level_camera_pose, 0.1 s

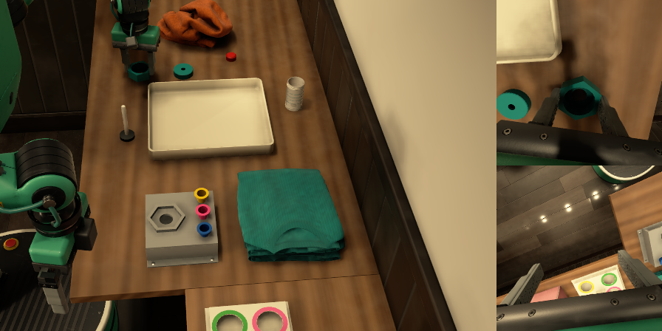R -236 810 560, 0 100 0, 11 0 99, 110. L -248 1039 1350, 1 100 0, -99 1 13, 53. Base. Camera 1077, 2 72 70, 100 -3 0
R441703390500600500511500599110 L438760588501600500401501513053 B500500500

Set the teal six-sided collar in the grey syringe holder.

R441702390500600500511500599110 L439749584500600500401500515045
